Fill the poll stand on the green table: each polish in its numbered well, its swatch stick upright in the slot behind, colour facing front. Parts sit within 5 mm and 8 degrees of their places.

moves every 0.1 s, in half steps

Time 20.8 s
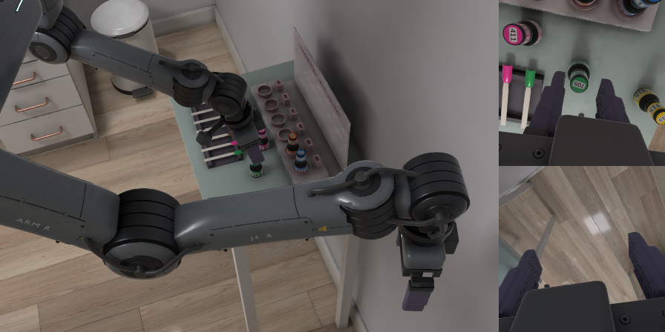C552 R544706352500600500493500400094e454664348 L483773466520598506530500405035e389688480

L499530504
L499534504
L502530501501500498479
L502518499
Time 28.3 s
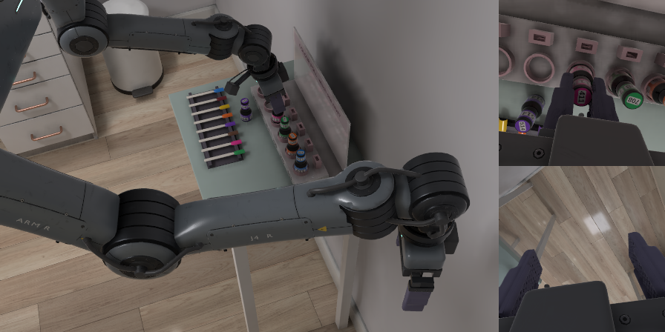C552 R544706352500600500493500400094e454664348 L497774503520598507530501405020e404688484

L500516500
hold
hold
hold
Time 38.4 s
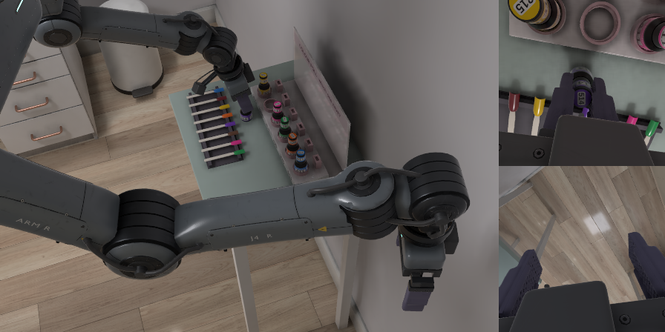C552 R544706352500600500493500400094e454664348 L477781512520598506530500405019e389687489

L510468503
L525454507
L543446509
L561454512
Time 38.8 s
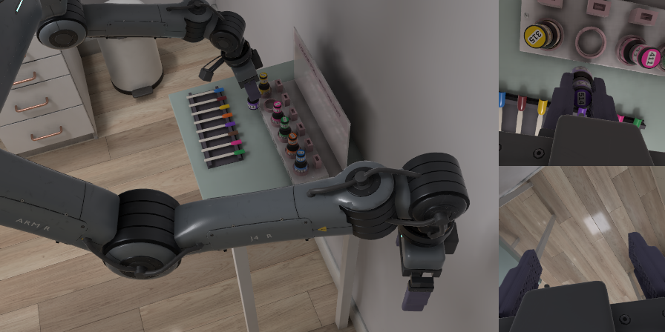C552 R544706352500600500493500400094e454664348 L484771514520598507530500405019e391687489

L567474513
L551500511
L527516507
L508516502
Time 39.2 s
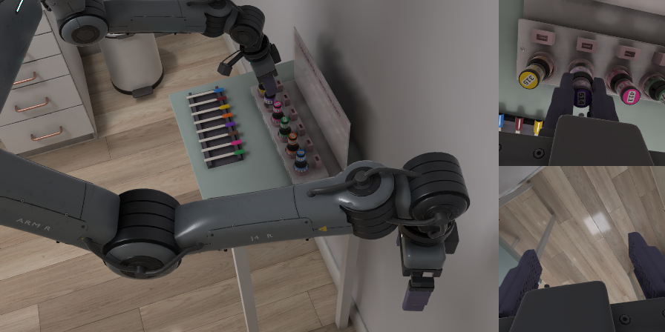C552 R544706352500600500493500400094e454664348 L493771516520598506530500405019e402687490

hold
hold
hold
L498504499
L501512498
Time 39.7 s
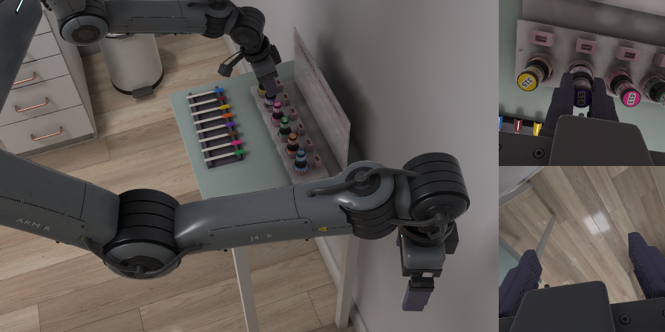C552 R544706352500600500493500400094e454664348 L494772516520598507530500405019e402687491

L501520498
L500522500501500498516
L500514500
L498506499
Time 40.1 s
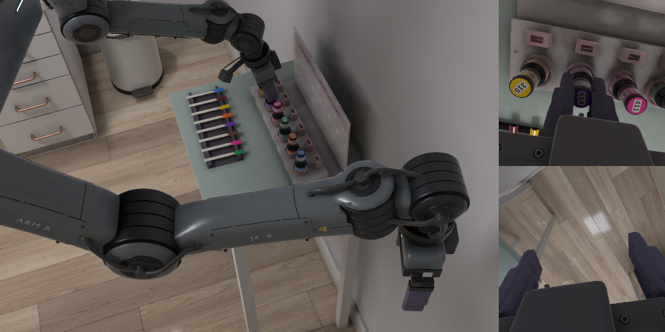C552 R544706352500600500493500400094e454664348 L493776516520598507530500405019e403687491

hold
L500500500
hold
hold
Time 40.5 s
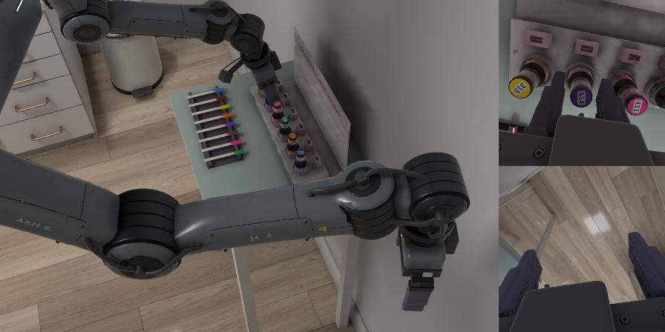C552 R544706352500600500493500400094e454664348 L494776516521598507530500405035e403687491

hold
L498486499498500506500
L496472499497502512500
L495464497496502515500
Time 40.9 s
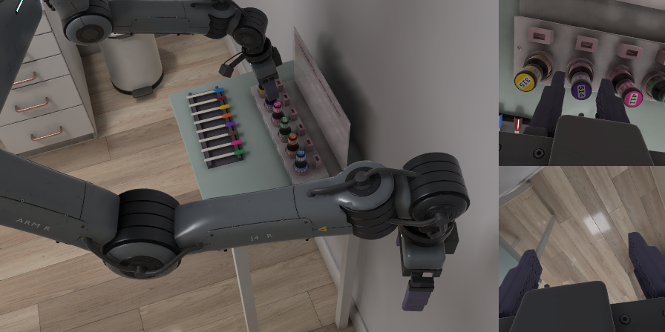C552 R544706352500600500493500400094e454664348 L493772516515599505529501404035e404687491

L483468494493502521500
L467488485492504523500
L450514477494504523485
L435536473494504523500
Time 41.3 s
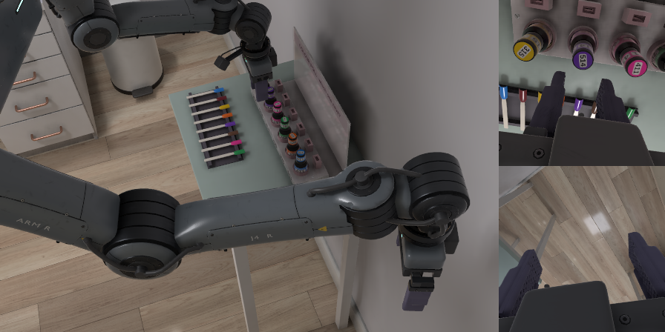C552 R544706352500600500493500400094e454664348 L484771512498600500527500404035e407688487

L429546469494504523500
L437548473494504523500
L452548479494504523500
L474538489495502519500
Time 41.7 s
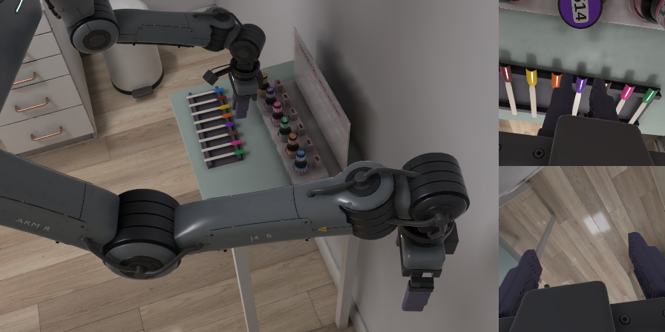C552 R544706352500600500493500400094e454664348 L472782506481598496524500403020e408688486

L489528495497502512500
L498516499498500506500
hold
L500500500
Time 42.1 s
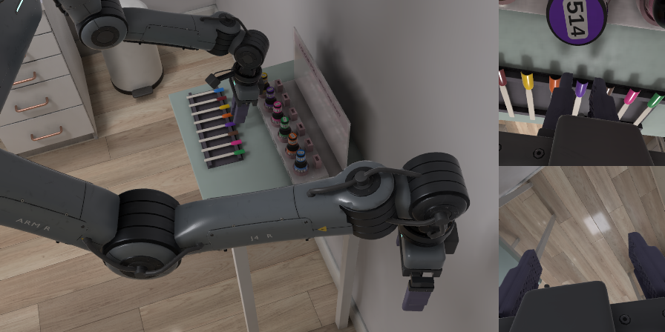C552 R544706352500600500493500400094e454664348 L471785506477597495524500403020e412687487

hold
hold
L502500501
L502502501
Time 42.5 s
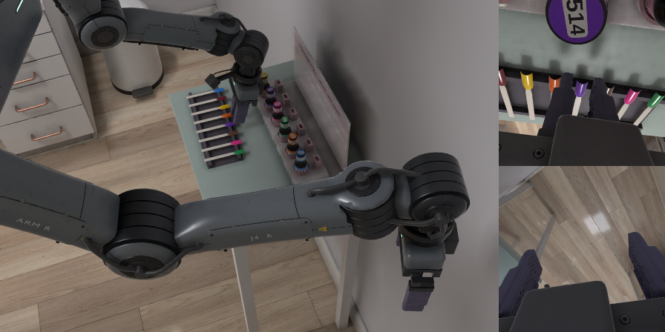C552 R544706352500600500493500400094e454664348 L471785506477597495524500403020e412687487

L501512498
L497520495500498500500
L499522498
L499522502
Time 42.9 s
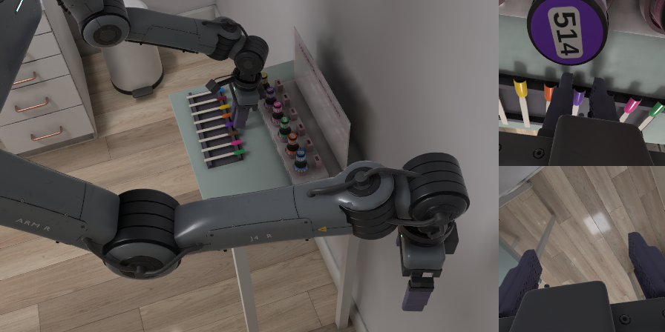C552 R544706352500600500493500400094e454664348 L471789506477597494525500403020e413687488

L499514502
hold
hold
L501500498500500500489
hold
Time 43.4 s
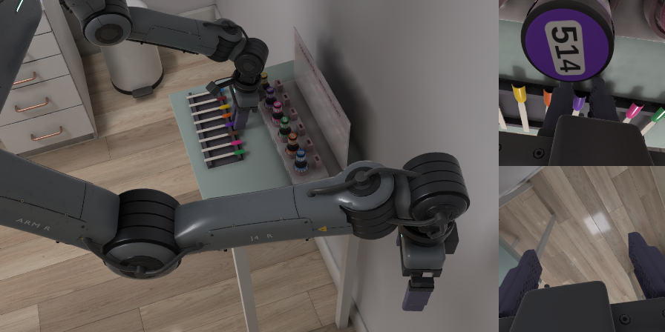C552 R544706352500600500493500400094e454664348 L471790506477597494525500403020e414686489

hold
hold
hold
hold
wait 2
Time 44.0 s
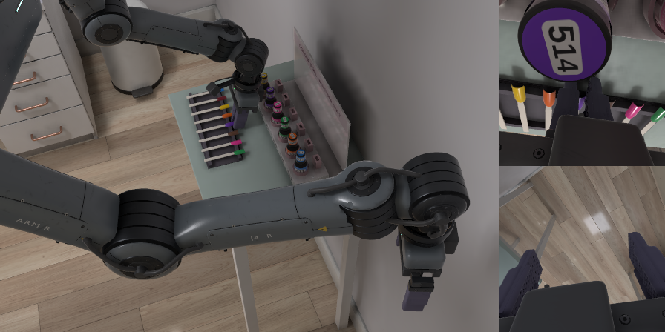C552 R544706352500600500493500400094e454664348 L471790506477597494525500403012e414686489

L502478501504500486500
L505456503507498473500
L513446507511498468500
L532440512512500464500
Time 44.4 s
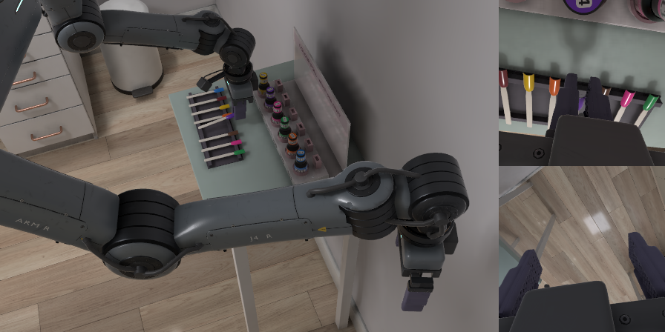C552 R544706352500600500493500400094e454664348 L474781507497600500526501403012e401688487

L545436516510500463500
L549436519510500463500
L553436520512498462500
L553438520512498464500
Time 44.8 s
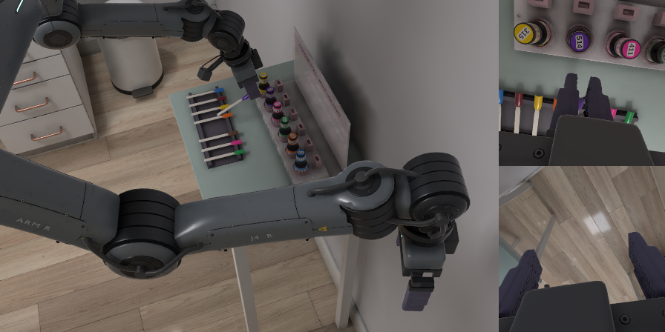C552 R544706352500600500493500400094e454664348 L484766511525597509527502404012e389687488

L553440520510500463500
L551440519510500463500e469486525
L547444518512498464500
L547448518512498464500
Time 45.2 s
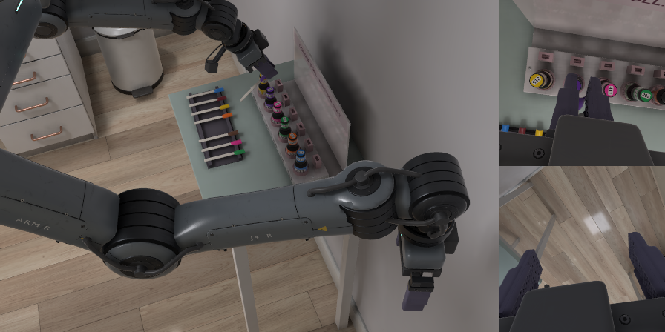C552 R544706352500600500493500400094e454664348 L496754515550585516528502404012e383684493

L545452518510500461500
L545456518512500462500
L545466518512498464500
L544476515510498463500
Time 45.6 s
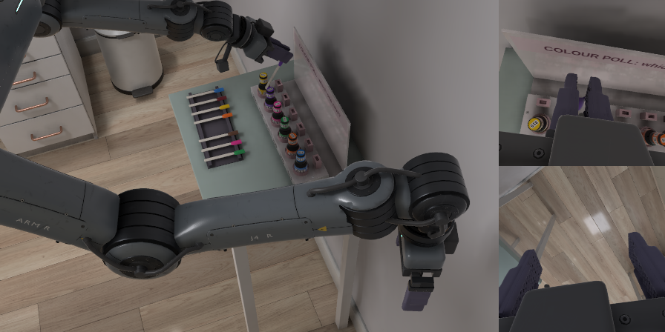C552 R544706352500600500493500400094e454664348 L506745519571566523529501404012e380683494

L532494512510500463500
L518512509512500464500
L499526502512498464500
L486532496512498464500
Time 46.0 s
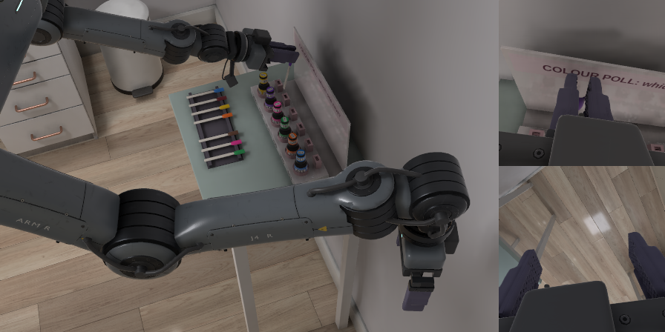C552 R544706352500600500493500400094e454664348 L508748520586542528530501405012e381685489

L477530494511500466500
L477520492508500469500
L483510494505500481500
L493504496502500492500
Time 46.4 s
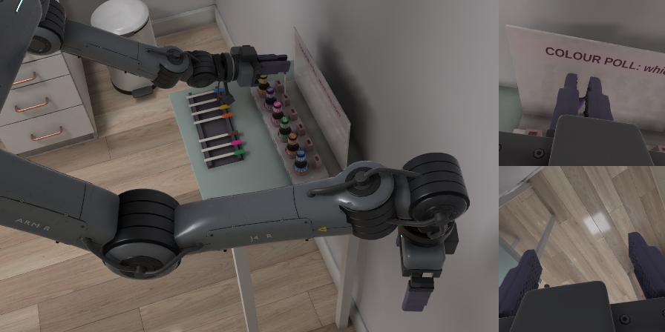C552 R544706352500600500493500400094e454664348 L504752519592524529530501405012e382686484

hold
hold
L499506502
L499512502
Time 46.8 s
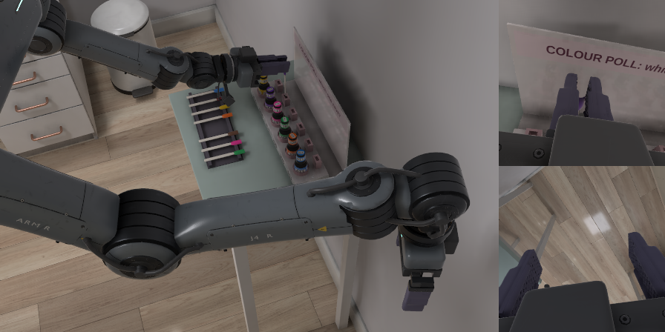C552 R544706352500600500493500400094e454664348 L504753519592524530530501405012e382686484

L500520500
L501526498
L500526500
L500520500500498500515
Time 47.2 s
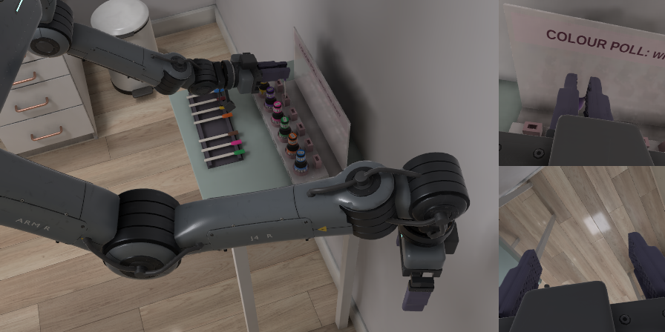C552 R544706352500600500493500400094e454664348 L504758519592524530530501405012e386687483

L500510500
L500504500
hold
hold
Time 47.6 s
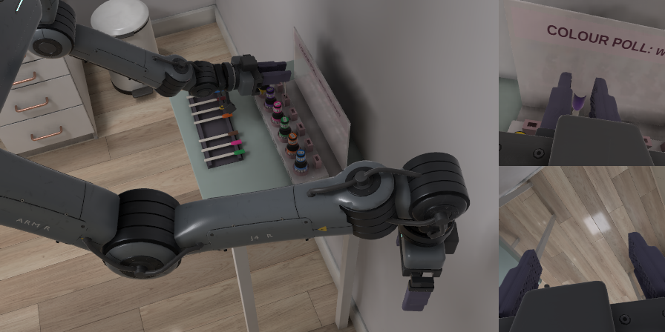C552 R544706352500600500493500400094e454664348 L504759519592524530531501405027e387688483

hold
hold
hold
L494502498496502514500
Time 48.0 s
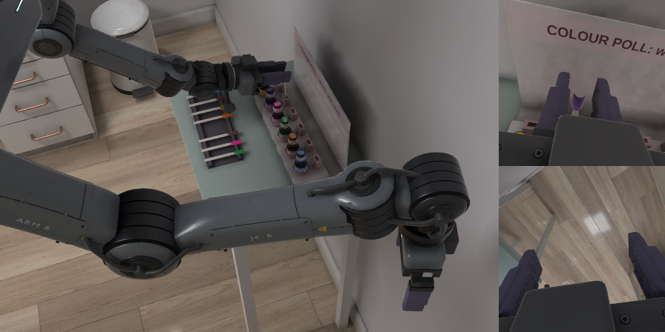C552 R544706352500600500493500400094e454664348 L504759519592525530531501405027e387688483

L486506496493502527500
L479506494491500535500
L478506490488500536500
L477508492488500536500
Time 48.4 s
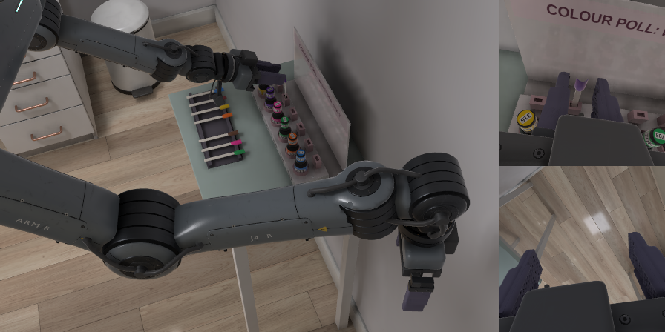C552 R544706352500600500493500400094e454664348 L500760517582550527530501405027e380685486

L474512495488502536494
L470518494488502536500
L468522496488502536500
L464526495490502537500
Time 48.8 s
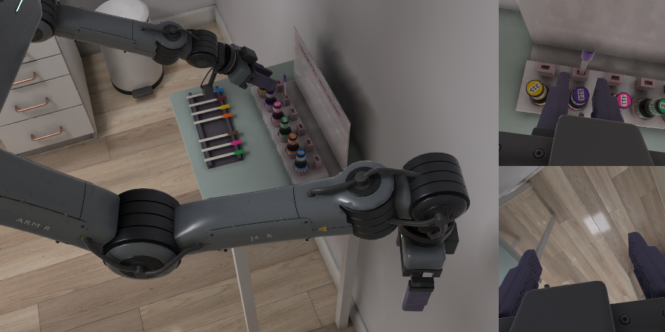C552 R544706352500600500493500400094e454664348 L493765516565573520528501404023e377683491

L460528496490500537500
L456532495488500536500
L455532497488502536500
L453534496488502538500
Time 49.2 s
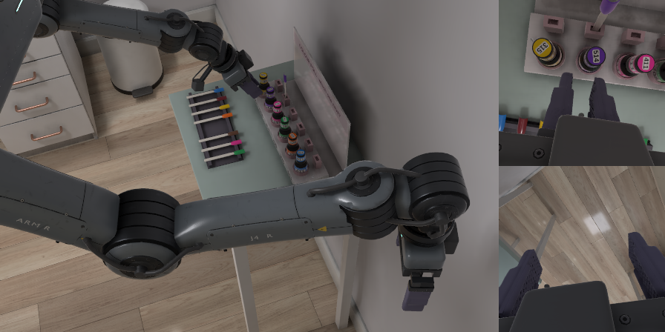C552 R544706352500600500493500400094e454664348 L483772515542590514527502404021e379683493

L456534495488500538500
L460532494488500536500
L462532494488502536500
L466530495490502537500
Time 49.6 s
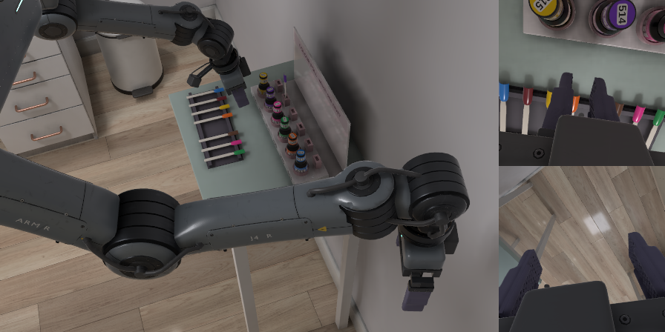C552 R544706352500600500493500400094e454664348 L474779514516599505526501403021e387685493

L472528497490500537500
L480524497488500536500
L486520496488500536500
L490514497491502535500
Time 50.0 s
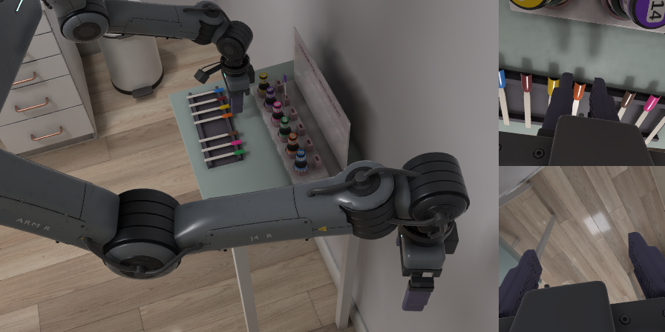C552 R544706352500600500493500400094e454664348 L470784514488599497526501403021e402686492

L492508498492502529500
L494504498493500519500
hold
hold
